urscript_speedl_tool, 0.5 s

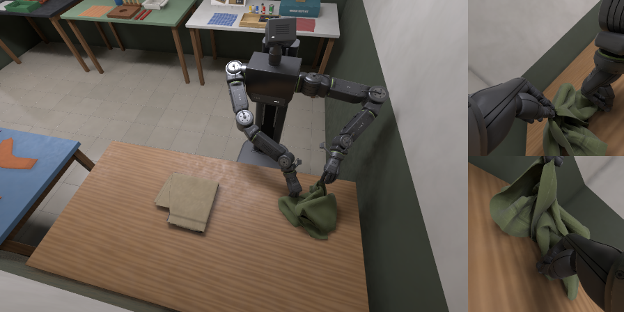R 280 1030 467, 5 99 -13, 37 -14 -92, 0, tips 12 35 105, 20 37 104, 4 43 106, -11 39 102, -23 40 92. L 386 905 475, -22 88 -41, 42 47 78, 0, tips 13 -34 106, 19 -43 106, 2 -39 106, -11 -38 102, -23 -39 92. Base. Camera 1045, -3 82 57, 100 4 0

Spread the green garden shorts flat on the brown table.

speedl(in_tool([0.000, -0.004, -0.021, 0.00, 0.00, 0.00]), a=5) # right
rq_move(255) # right
set_thumb([0.000, 0.000, 0.000]) # right
set_index([0.000, 0.002, 0.000]) # right
set_middle([0.000, 0.000, 0.000]) # right
set_ring([0.000, 0.000, 0.000]) # right
set_little([0.000, 0.000, 0.000]) # right
speedl(in_tool([0.000, 0.000, 0.000, 0.00, 0.00, 0.00]), a=5) # left
rq_move(255) # left
set_thumb([0.000, 0.000, 0.000]) # left
set_index([0.000, 0.000, 0.000]) # left
set_middle([0.000, 0.000, 0.000]) # left
set_ring([0.000, 0.000, 0.000]) # left
set_little([0.000, 0.000, 0.000]) # left
set_base([0.000, 0.000, 0.000])
